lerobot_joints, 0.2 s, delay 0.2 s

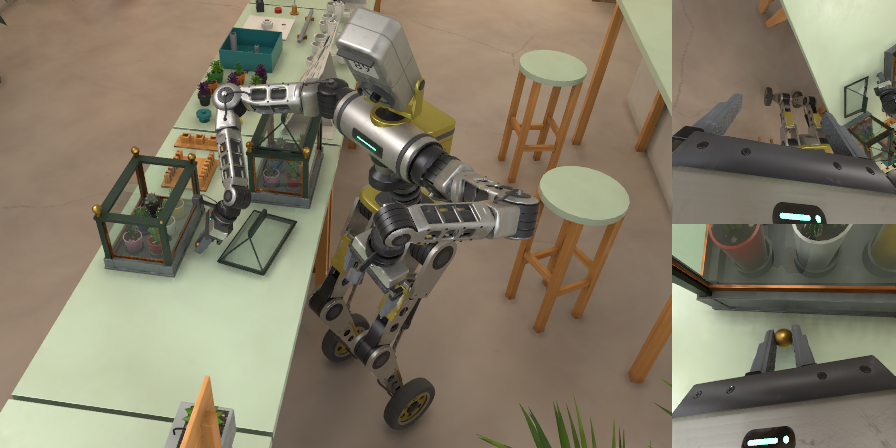R joints 81 49 -120 107 -147 67 114, 473 -283 21, 49 -29 -82, -50 -87 0, 23. L joints -35 117 51 84 -55 99 -162, 419 375 382, 0 -26 -97, 0 -97 26, 110. Torso joints 402. Base. Camera 1031 1019 1315, -48 -58 -66, -79 61 4
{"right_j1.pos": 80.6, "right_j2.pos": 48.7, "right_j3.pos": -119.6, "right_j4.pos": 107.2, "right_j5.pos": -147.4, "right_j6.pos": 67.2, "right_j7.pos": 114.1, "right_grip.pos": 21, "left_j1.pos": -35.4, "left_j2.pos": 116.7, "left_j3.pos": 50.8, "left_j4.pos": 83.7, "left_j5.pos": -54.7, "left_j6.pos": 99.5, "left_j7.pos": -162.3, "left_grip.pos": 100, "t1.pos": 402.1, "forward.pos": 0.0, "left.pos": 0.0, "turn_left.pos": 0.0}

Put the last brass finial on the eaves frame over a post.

{"right_j1.pos": 84.2, "right_j2.pos": 51.1, "right_j3.pos": -118.0, "right_j4.pos": 111.3, "right_j5.pos": -144.2, "right_j6.pos": 70.1, "right_j7.pos": 111.2, "right_grip.pos": 12, "left_j1.pos": -35.4, "left_j2.pos": 116.7, "left_j3.pos": 50.8, "left_j4.pos": 83.8, "left_j5.pos": -54.7, "left_j6.pos": 99.5, "left_j7.pos": -162.3, "left_grip.pos": 100, "t1.pos": 402.2, "forward.pos": -0.2, "left.pos": 0.0, "turn_left.pos": 0.0}
